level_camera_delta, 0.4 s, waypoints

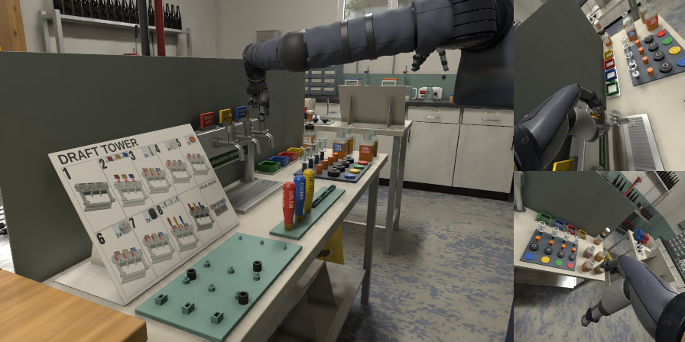R 632 7 1470, 0 100 0, -65 0 76, 96, tips 15 -12 123, 21 106 124, 4 106 125, -13 107 122, -28 104 102. L 20 162 1309, 0 100 0, -10 0 -99, 24, tips 16 -25 124, 24 -63 125, 6 -66 126, -10 -41 57, -21 -41 52. Base. Camera 1233, 0 26 97, 100 0 0

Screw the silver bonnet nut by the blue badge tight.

R500500501 L499500501500505500504t499503500i500498500m500498500r500500501l500500501 B500500500
